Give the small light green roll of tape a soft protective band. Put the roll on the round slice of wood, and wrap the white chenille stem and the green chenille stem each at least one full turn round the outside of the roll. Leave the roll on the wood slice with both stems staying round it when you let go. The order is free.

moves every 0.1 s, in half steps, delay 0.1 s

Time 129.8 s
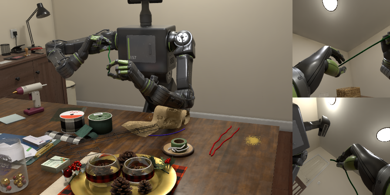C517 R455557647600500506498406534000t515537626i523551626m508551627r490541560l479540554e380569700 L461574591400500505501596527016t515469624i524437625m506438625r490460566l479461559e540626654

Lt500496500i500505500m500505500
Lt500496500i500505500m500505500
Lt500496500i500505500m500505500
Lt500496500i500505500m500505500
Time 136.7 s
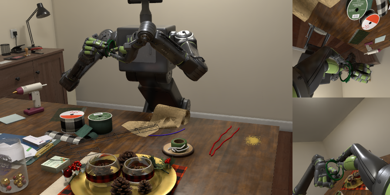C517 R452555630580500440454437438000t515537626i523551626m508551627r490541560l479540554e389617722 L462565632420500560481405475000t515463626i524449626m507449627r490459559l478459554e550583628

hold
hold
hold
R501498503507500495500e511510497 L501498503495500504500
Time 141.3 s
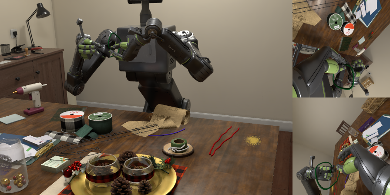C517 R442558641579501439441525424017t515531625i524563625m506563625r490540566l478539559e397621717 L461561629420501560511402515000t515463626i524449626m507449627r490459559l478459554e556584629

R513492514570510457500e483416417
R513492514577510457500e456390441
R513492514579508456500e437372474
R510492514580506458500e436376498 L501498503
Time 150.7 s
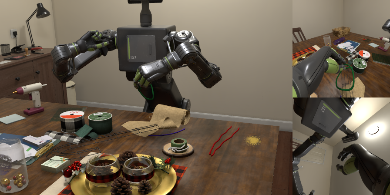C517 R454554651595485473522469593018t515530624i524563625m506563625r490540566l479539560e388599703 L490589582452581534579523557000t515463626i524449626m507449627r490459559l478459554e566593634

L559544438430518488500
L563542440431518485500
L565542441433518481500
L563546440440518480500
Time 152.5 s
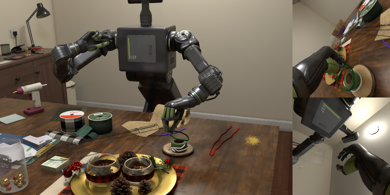C517 R454554651595485473522469593018t515530624i524563625m506563625r490540566l479539560e388599703 L517621550472591469594532509000t515463626i524449626m507449627r490459559l478459554e568597636

L485504499505498478500
L483506498505498473500
L481508497506496471500
L484510496506496471500
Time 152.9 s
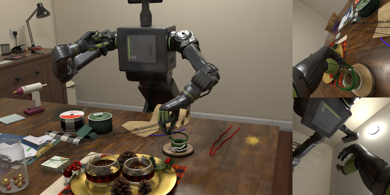C517 R454554651595485473522469593018t515530624i524563625m506563625r490540566l479539560e388599703 L514623549489595472598514511000t515463626i524449626m507449627r490459559l478459554e564593633

L484510496506496471500
L486512497506496476500
L491514500507498483500
L497514501505500491500
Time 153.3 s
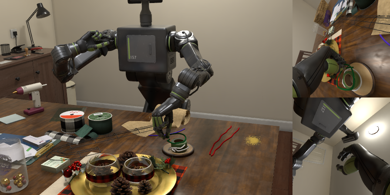C517 R454554651595485473522469593018t515530624i524563625m506563625r490540566l479539560e388599703 L512627548509597477599495515000t515463626i524449626m507449627r490459559l478459554e556587630

L502512501
L505508503
hold
hold
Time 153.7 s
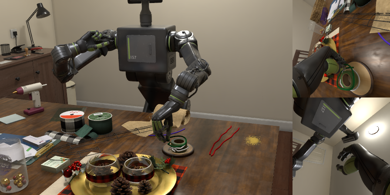C517 R454554651595485473522469593018t515530624i524563625m506563625r490540566l479539560e388600703 L513629547511597478599492514000t515463626i524449626m507449627r490459559l478459554e554586629

hold
hold
hold
L498498504
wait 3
L503498504
L505498503499500502500
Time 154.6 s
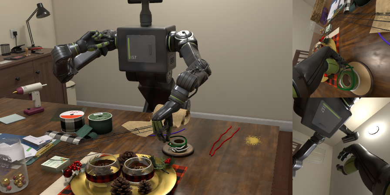C517 R454554651595485473522469593018t515530624i524563625m506563625r490540566l479539560e388599703 L513629547511597478599492514000t515463626i524449626m507449627r490459559l478459554e554586629

L508498502500500504500
L509498500501500507500
L508500502502500510500
L505502503501500512500
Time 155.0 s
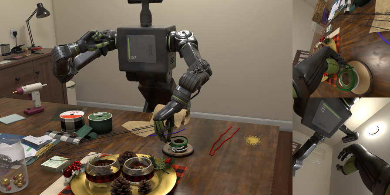C517 R454554651595485473522469593018t515530624i524563625m506563625r490540566l479539560e388599703 L514630547508597478599495514000t515463626i524449626m507449627r490459559l478459554e555587629

L504504502502502513500
L502504501503502511500
L499500502503500506500
hold
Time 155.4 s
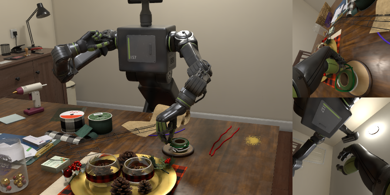C517 R454554651595485473522469593018t515530624i524563625m506563625r490540566l479539560e388599703 L514631547499598480599503513000t515463626i524449626m507449627r490459559l478459554e555587629

L498496504
hold
hold
L501500503
Lt501493497i499502499m499502498r500500501l501501501
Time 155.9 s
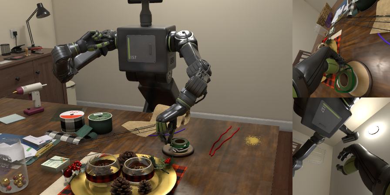C517 R454554651595485473522469593018t515530624i524563625m506563625r490540566l479539560e388599703 L514631547499598481599504514000t515463626i524449626m507449627r490459559l478459554e554587629

L498500504t500500499i500493501m500495499r500500503l500500503
Lt500504499i499492500m500490499r500500504l501501505
L498496504t500505499i500489500m500490499r500500504l500501504
L499492502i500494499r500500502l500501503
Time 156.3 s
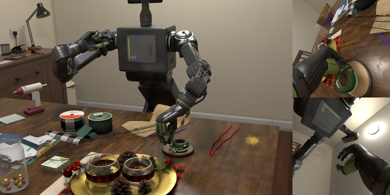C517 R454554651595485473522469593018t515530624i524563625m506563625r490540566l479539560e388599703 L514632547499598481599504514004t515463625i524444626m507445626r490459562l479460556e554587629

L501488503r500500502
L503486504
L503484504i500501500r500501501
L503482504r500501501
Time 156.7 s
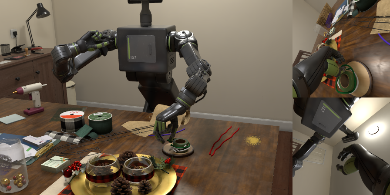C517 R454554651595485473522469593018t515530624i524563625m506563625r490540566l479539560e388599703 L514630547499598481599504514014t515468624i524438625m506438625r490459565l478461559e554586629

L504478505m500501500
L507474504
L512472504
L512472504
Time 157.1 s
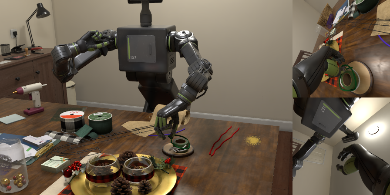C517 R454554651595485473522469593018t515530624i524563625m506563625r490540566l479539560e388599703 L515626547499598481599504514014t515468624i524439625m506439625r490460566l478461559e556585629

L509476505
L504484505
hold
hold
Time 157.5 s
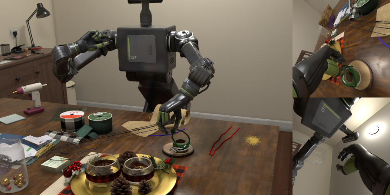C517 R454554651595485473522469593018t515530624i524563625m506563625r490540566l479539560e388599703 L517622548499598481599504514014t515468624i524439625m506439625r490460566l478461559e557584629

hold
L496498503
L491502500
L488506501
L487508500
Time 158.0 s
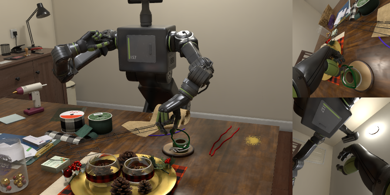C517 R454554651595485473522469593018t515530624i524563625m506563625r490540566l479539560e388599703 L516622547499598481599504514014t515468624i524439625m506439625r490460566l478461559e556584629

L488510501
L492512503
L495514504
L495512504
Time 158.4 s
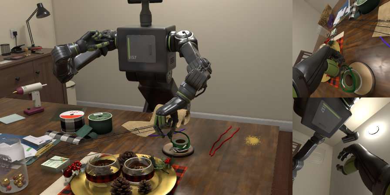C517 R454554651595485473522469593018t515530624i524563625m506563625r490540566l479539560e388599703 L514625547499598481599504514014t515468624i524439625m506439625r490460566l478461559e554584628

L498510504
L498508504
hold
L501498503
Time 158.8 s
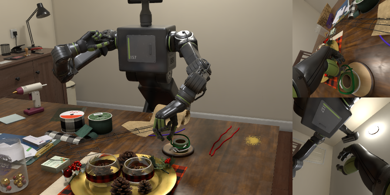C517 R454554651595485473522469593018t515530624i524563625m506563625r490540566l479539560e388599703 L514628547499598481599504514014t515468624i524439625m506439625r490460566l478461559e554585629

hold
hold
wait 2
L504498502
L508498502
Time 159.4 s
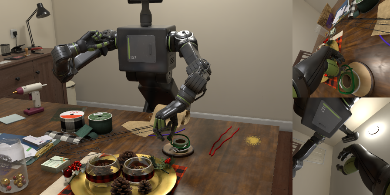C517 R454554651595485473522469593018t515530624i524563625m506563625r490540566l479539560e388599703 L514628547499598481599504514014t515468624i524439625m506439625r490460566l478461559e554585629

L512498504
L514498503
L514498503
L514498503
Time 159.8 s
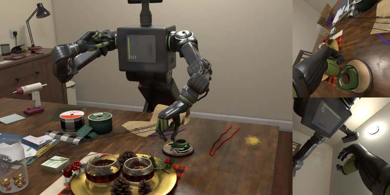C517 R454554651595485473522469593018t515530624i524563625m506563625r490540566l479539560e388599703 L516628547499598481599504514014t515468624i524439625m506439625r490460566l478461559e555585629

L512498502
L512496502
hold
hold
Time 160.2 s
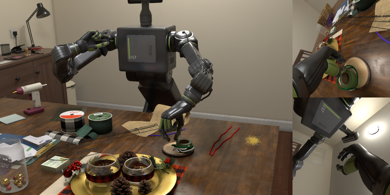C517 R454554651595485473522469593018t515530624i524563625m506563625r490540566l479539560e388599703 L519628546499598481599504514014t515468624i524439625m506439625r490460566l478461559e556585629

hold
L498482504t500504500i500495500m500495500
L501466503500492500500
L510466498500466504500i500496500e545518512
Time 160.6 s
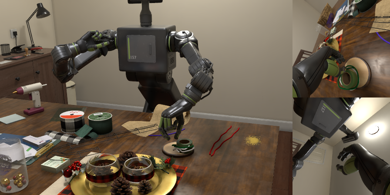C517 R454554651595485473522469593018t515530624i524563625m506563625r490540566l479539560e388600703 L519626546499598481599504514018t515469624i524437625m506437625r490460566l478461559e556585629

L516478495501442507500
L521488495500428509500
L520488492499422511500
L518490491501422512500
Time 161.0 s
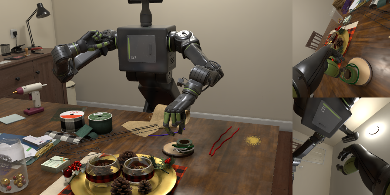C517 R454554651595485473522469593018t515530624i524563625m506563625r490540566l479539560e388599703 L523622545502598481582509556022t515472624i524435625m506434625r490460566l478461559e568591633

L517490493501420512500
L519496494501418512500
L518502491499420511500
L518506491499422511500
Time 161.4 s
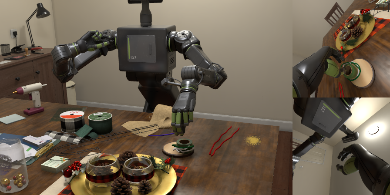C517 R454554651595485473522469593018t515530624i524563625m506563625r490540566l479539560e388599703 L527621543505598482535515592022t515472624i524435625m506434625r490460566l478461559e573595637

L518510491500424509500
L517508493500430509500
L514506494501438507500
L512504495501448507500
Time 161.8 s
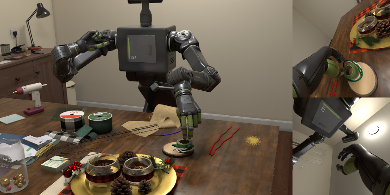C517 R454554651595485473522469593018t515530624i524563625m506563625r490540566l479539560e388599703 L531623541506599484481517597022t515472624i524435625m506434625r490460566l478461559e566598635

L508502497500458504500
L506500501501476503500
hold
hold
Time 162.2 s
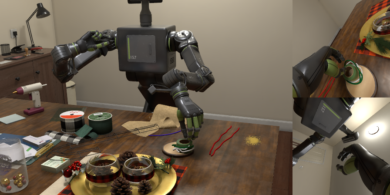C517 R454554651595485473522469593018t515530624i524563625m506563625r490540566l479539560e388599703 L533624540507599486457516589022t515472624i524435625m506434625r490460566l478461559e558597633

L499498502
hold
L497500501500508500500
L495500502500516500500
L496502500498524499500
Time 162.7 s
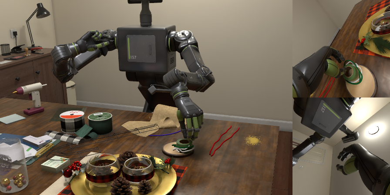C517 R454554651595485473522469593018t515530624i524563625m506563625r490540566l479539560e388599703 L533624540506599486460515591022t515472624i524435625m506434625r490460566l478461559e559597633

L494504499498528499500
L496508500500528500500
L495512502499524502500
L497514501499516502500
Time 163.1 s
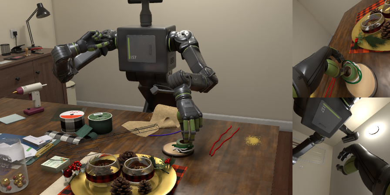C517 R454554651595485473522469593018t515530624i524563625m506563625r490540566l479539560e388599703 L531626539504599485479516597022t515472624i524435625m506434625r490460566l478461559e562598635

L499516502500508500500
L499514502
L499512502
L498510504
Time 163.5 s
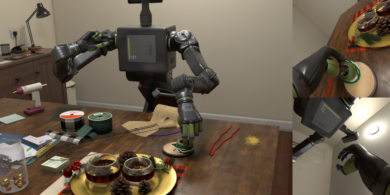C517 R454554651595485473522469593018t515530624i524563625m506563625r490540566l479539560e388599703 L531630539503599485485516598022t515472624i524435625m506434625r490460566l478461559e564600636

L498508504
hold
L501500503
hold
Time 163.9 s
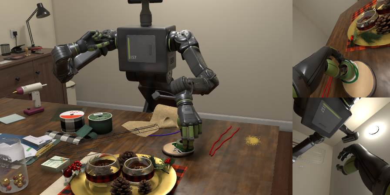C517 R454554651595485473522469593018t515530624i524563625m506563625r490540566l479539560e388599703 L531632539503599485485516598022t515472624i524435625m506434625r490460566l478461559e564601636

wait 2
L499496502
hold
L500496500
hold
L499496502
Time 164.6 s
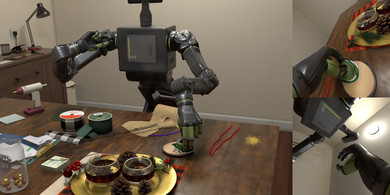C517 R454554651595485473522469593018t515530624i524563625m506563625r490540566l479539560e388599703 L531632539503599485485516598022t515472624i524435625m506434625r490460566l478461559e564601636

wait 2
L496496507
L493496510
L490498511e504500502
L486498513
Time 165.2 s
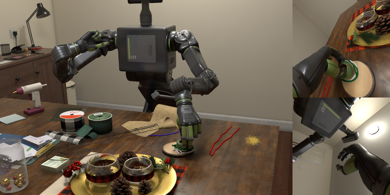C517 R454554651595485473522469593018t515530624i524563625m506563625r490540566l479539560e388599703 L530631540503599485485516598022t515472624i524435625m506434625r490460566l478461559e564601637

L485496515
L485498515
L485498515
L486496513
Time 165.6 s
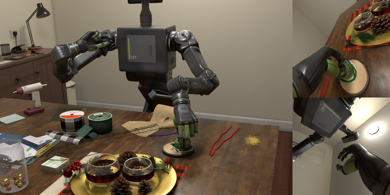C517 R454554651595485473522469593018t515530624i524563625m506563625r490540566l479539560e388600703 L527632542503599485485516598022t515472624i524435625m506434625r490460566l478461559e564602637

L489498512
L489498512
L493502510
L495504506
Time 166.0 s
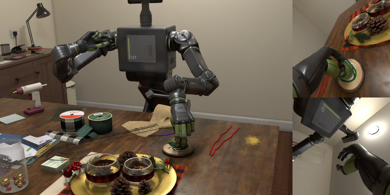C517 R454554651595485473522469593018t515530624i524563625m506563625r490540566l479539560e388600703 L524632545503599484485516598022t515472624i524435625m506434625r490460566l478461559e564603638

hold
hold
hold
L502496501
L504496497
